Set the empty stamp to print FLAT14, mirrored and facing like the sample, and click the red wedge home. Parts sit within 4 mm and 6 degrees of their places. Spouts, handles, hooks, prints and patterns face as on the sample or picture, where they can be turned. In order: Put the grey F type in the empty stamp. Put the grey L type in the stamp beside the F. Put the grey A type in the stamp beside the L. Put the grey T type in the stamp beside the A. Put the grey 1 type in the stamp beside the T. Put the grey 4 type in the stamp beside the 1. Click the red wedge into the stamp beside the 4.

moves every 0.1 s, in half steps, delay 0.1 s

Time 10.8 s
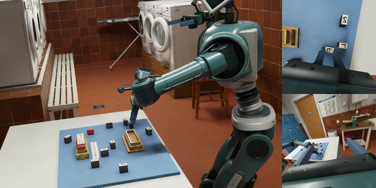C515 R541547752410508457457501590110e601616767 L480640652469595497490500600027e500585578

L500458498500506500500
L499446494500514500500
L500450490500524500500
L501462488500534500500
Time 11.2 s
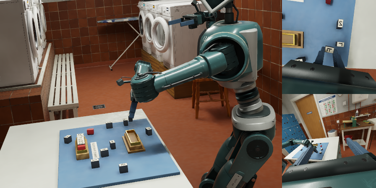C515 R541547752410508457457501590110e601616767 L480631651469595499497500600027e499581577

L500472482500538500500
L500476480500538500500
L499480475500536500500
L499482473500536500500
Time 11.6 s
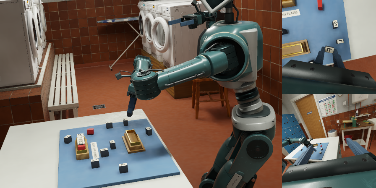C515 R541547752410508457457501590110e601616767 L481625647470595508525500597027e501577569

L500486469500538500500e522484452
L500490469500538500500e524484452
L501492467500536500500e526490454
L501494467500536500500e526490456
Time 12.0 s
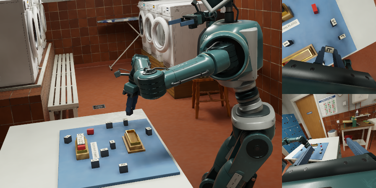C515 R541547752410508457457501590110e601615766 L480622640473595516551501586027e506574558

L501496467500538500500
L501498467500538498500
L499500467500536500500
L499502467500536500500
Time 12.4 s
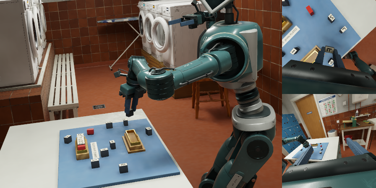C515 R541547752410508457457501590110e601616767 L481621633479595523573500568027e512572549

L501502467500538500500
L501502467500538500500
L501504465500538500500
L501506467500536500500
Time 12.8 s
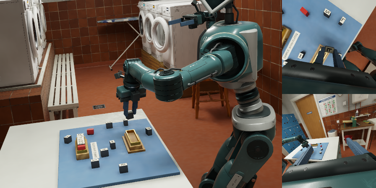C515 R541547752410508457457501590110e601616767 L481621625486595528589500545027e518572542

L498508469500534500500
L500510469500530500500
L500518471498520500500
L501526478498510500500
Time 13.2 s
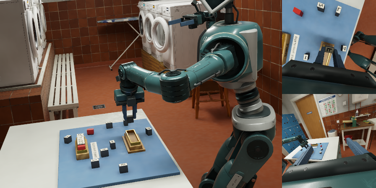C515 R541547752410508457457501590110e601616767 L481623619493595530597500523027e523572538

L501524488
L499518496
L500512500
L500506500
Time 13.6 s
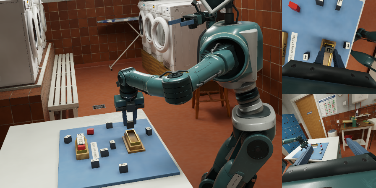C515 R541547752410508457457501590110e601616767 L481628616494595530598500520027e524573536

L500502500
L500502500
hold
hold
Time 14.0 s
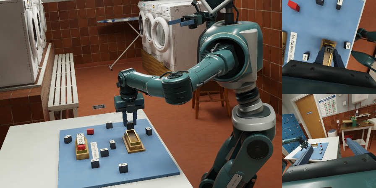C515 R541547752410508457457501590110e601616767 L481629616494595530598500520027e524573536

hold
L498504502
L498510502502502500500
L498512500
L500512500
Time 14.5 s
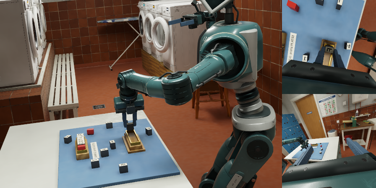C515 R541547752410508457457501590110e601616767 L480630616494595531598500519027e524573537

L500512500
L500512502
L499510504
L499510506
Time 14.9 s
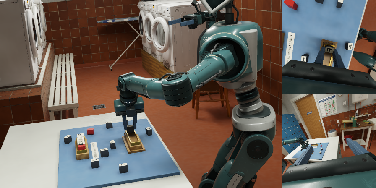C515 R541547752410508457457501590110e601616767 L480633617494595531598500519027e524574537

L499510504
L500510502
hold
hold
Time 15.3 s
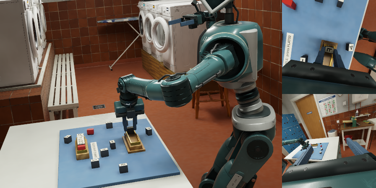C515 R541547752410508457457501590110e601616767 L480634617494595531598500519027e524575537

hold
L500502500500500500510
L500500500500500500508
hold
L500498500500500500511
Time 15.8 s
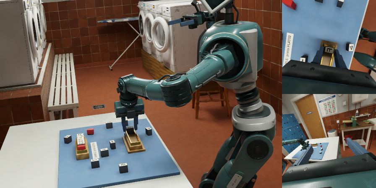C515 R541547752410508457457501590110e601616767 L480635617494595530598500519035e524575537

L500488500
L500478502e498484500
L500470510500494500500e493484505
L498468520500488500500
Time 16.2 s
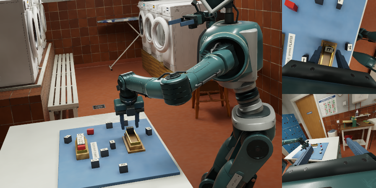C515 R541547752410508457457501590110e601616767 L480631618494595530598500520046e523574537

L496476528500480500500
L495484534500470500500
L497490536500464500500
L497494536500462500500
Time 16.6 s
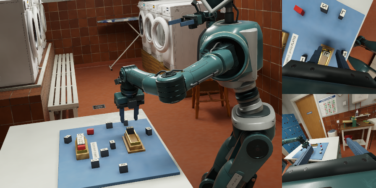C515 R541547752410508457457501590110e601616766 L479627624488595529593500537046e520573540

L495496534500462500500
L495496534500462500500
L497498536500462500500
L497498536500464500500
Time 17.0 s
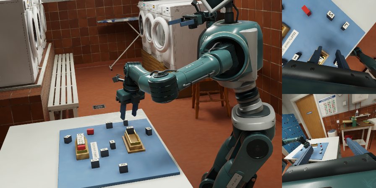C515 R541547752410508457457501590110e601616767 L478625632481595524578500562046e514574546

L497498536500464502500
L495500536500462502500
L495502536500460500500
L495502536500462500500
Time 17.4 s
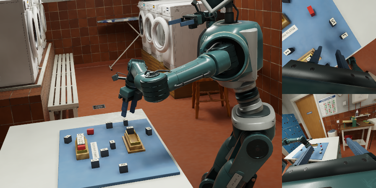C515 R541547752410508457457501590110e601616767 L478625640474595518558501581046e508575555

L497502536500464500500
L497502534500462500500e475500550
L497504534502462500500
L497506536502462500500
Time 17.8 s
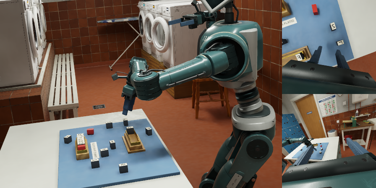C515 R541547752410508457457501590110e601616767 L477626648470595510532501595046e502577566

L497508536500462500500
L495508534500462500500
L495512532500464502500
L498516530500466502500
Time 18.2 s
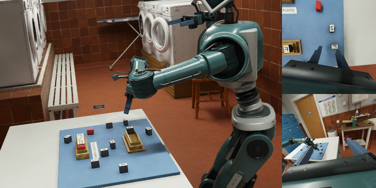C515 R541547752410508457457501590110e601616767 L476628655468595501504500600046e498578578

L498524528500470500500
L497528522500478500500
L498528512500488500500
L499522504
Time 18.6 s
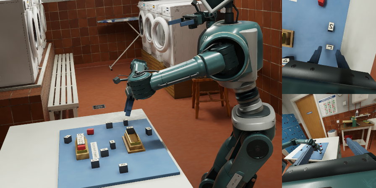C515 R541547752410508457457501590110e601616767 L475634661468595494484500599046e497583589

L500512502
hold
hold
hold
L498512500500500500495
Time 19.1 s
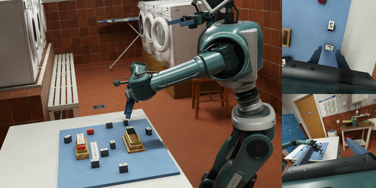C515 R541547752410508457457501590110e601616767 L475635661468595494484500599046e497583589

L496524501
L494526501500498500500
L494522501
L496514499
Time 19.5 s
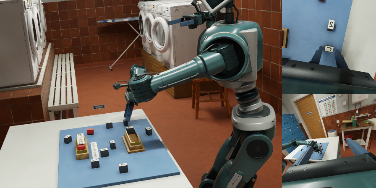C515 R541547752410508457457501590110e601616767 L474639661468595494483500599041e498585589

hold
hold
hold
L500500500500500500460
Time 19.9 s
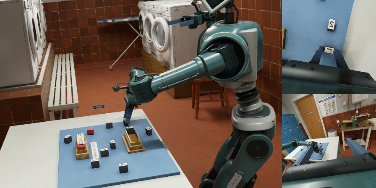C515 R541547752410508457457501590110e601616767 L474641661468595494483500599041e498586589

hold
hold
hold
hold
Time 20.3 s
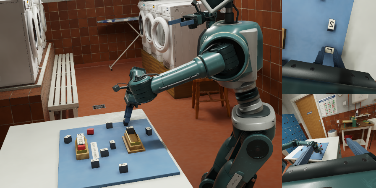C515 R541547752410508457457501590110e601616767 L474641661468595494483500599027e498586589

hold
L500492500
L500482500
L500464498500504500500
L501444494500510500500
L501440486500520500500
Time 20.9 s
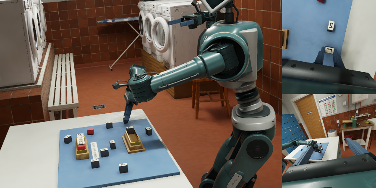C515 R541547752410508457457501590110e601616767 L474637661468595495484500599027e497584589

L503450478500530500500
L504464472500538500500
L505472468500540500500
L506478462500538500500
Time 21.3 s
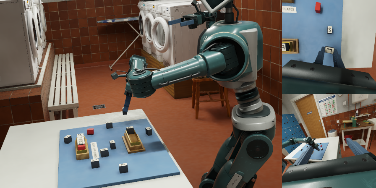C515 R541547752410508457457501590110e601616767 L474626657467594502505500600027e497578581

L506482460500538500500
L507486458500540498500
L507492458500538500500
L507494457500538500500
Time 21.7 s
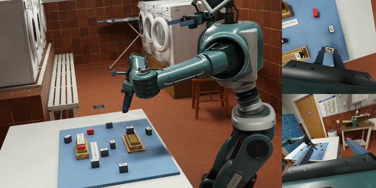C515 R541547752410508457457501590110e601616767 L476622648470595511534500594027e501576567

L507498457498538500500e528484445
L505498456498540500500e532488443
L507500457500540500500e535496448
L507502457500538498500e535494450
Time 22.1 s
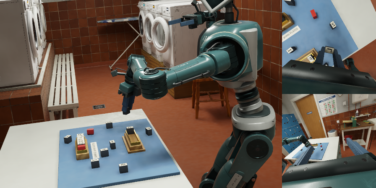C515 R541547752410508457457501590110e601616766 L477621639474595519560501580027e508573555

L507500457500538500500
L507500457500540500500
L507500457500540500500
L505502458500538500500
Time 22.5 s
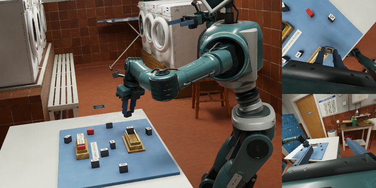C515 R541547752410508457457501590110e601616767 L479621629481595526581500559027e516572544

L505504458500538500500
L505508456500538500500
L507510457500536500500
L507516458500528500500
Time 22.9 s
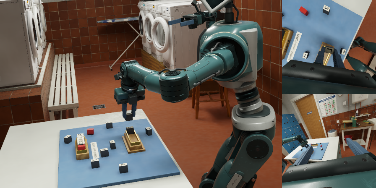C515 R541547752410508457457501590110e601616767 L480622619489595530594500533027e523571537

L505526466500516500500
L503530476
L502524490498502500500
L500516498
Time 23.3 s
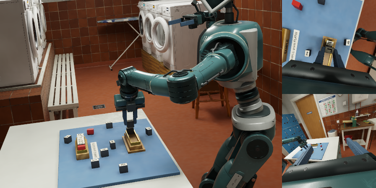C515 R541547752410508457457501590110e601616767 L481627612493595532598500520027e528572533

L500510500
L500506500
L500504500
hold
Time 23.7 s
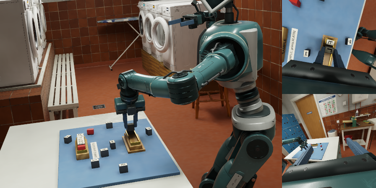C515 R541547752410508457457501590110e601616767 L481629612494595531598500519027e528572533

hold
hold
L499504504502502500500
L499506506
L499510504
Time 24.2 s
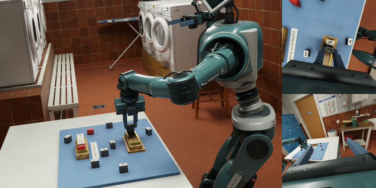C515 R541547752410508457457501590110e601616767 L481630612494595531598500519027e528572534

L500510502
L500512500
L500512502
L499512504
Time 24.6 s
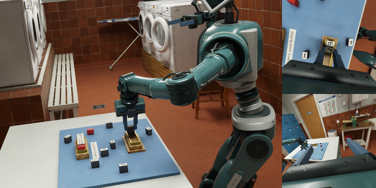C515 R541547752410508457457501590110e601616767 L481632612494595532598500519027e528573534

L499510506
L500510502
L500510502
hold
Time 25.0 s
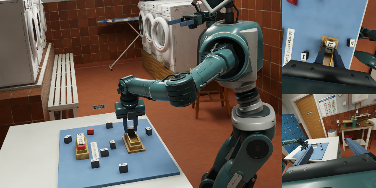C515 R541547752410508457457501590110e601616767 L481635613494595531598500519027e527574534

hold
hold
L500502502500500500510
L500500502500500500508
hold
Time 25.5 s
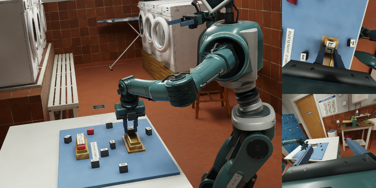C515 R541547752410508457457501590110e601616767 L481635613494595531598500519027e527574535

L500498500500500500511
L500488498
L500476498
L494466491
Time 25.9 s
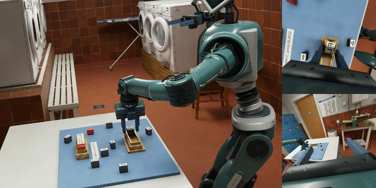C515 R541547752410508457457501590110e601616767 L481634613494595531598500519045e527574535

L483462476
L465468452500498500500
L451480430500494500500
L442490416500494500500
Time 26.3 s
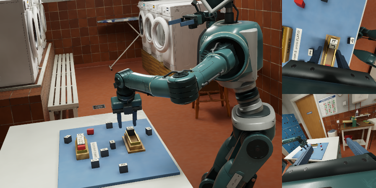C515 R541547752410508457457501590110e601616767 L475626606494595531598500520046e530571532

L439498412500494500500
L438508414500494500500e503490496
L445518423500496500500e498496502
L457528442500496502500
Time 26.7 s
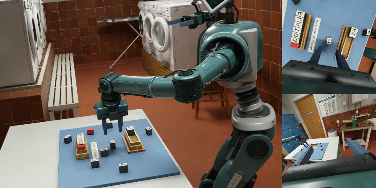C515 R541547752410508457457501590110e601616767 L464626589493595531597499524046e531570531

L472540459
L486536479
L496526491
L498512500
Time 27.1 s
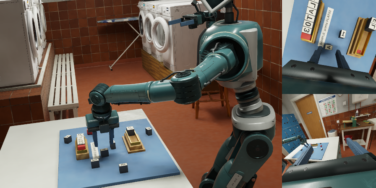C515 R541547752410508457457501590110e601616767 L457633579492595531597500525046e530572532

L500504500
hold
L500500500
L500500500500498500500
hold
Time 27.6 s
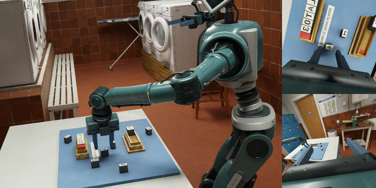C515 R541547752410508457457501590110e601616767 L457635579492595531597500526046e530572532

hold
L500504502500498500495
L499510504500494500500
L501518506500494500500
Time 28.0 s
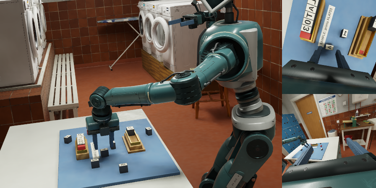C515 R541547752410508457457501590110e601616767 L457635579491595531596500527045e530572532

L501524506500494500500
L499522506
L497514505
hold
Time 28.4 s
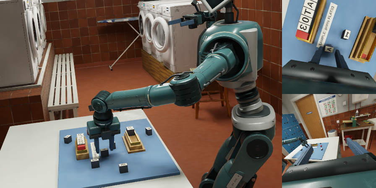C515 R541547752410508457457501590110e601616767 L457640580490595530595500531041e530573533

L500502500
hold
hold
L500500500500500500460
hold
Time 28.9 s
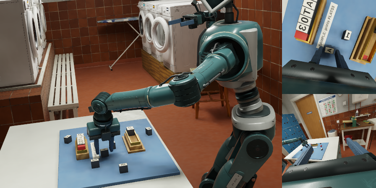C515 R541547752410508457457501590110e601616767 L457640581490595530595500531041e529574533

hold
hold
hold
hold
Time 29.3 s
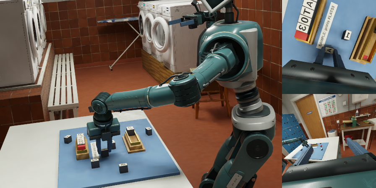C515 R541547752410508457457501590110e601616767 L457640581490595530595500531027e529574533

L500498500
L500488500
L500476500
L502456502
L507438508500502500500
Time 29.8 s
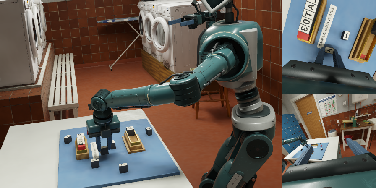C515 R541547752410508457457501590110e601616767 L457637581490595530595500531027e530573533

L515436515500504500500
L525444526500506500500
L537460538500506498500
L547472551500508498500
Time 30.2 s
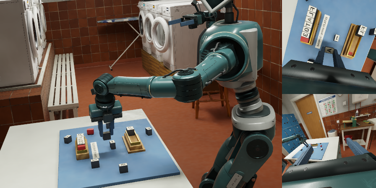C515 R541547752410508457457501590110e601616767 L462623586491595531596500528027e532570531

L558484563500508500500
L565496569500508500500
L565506569500508498500
L559514561500508498500
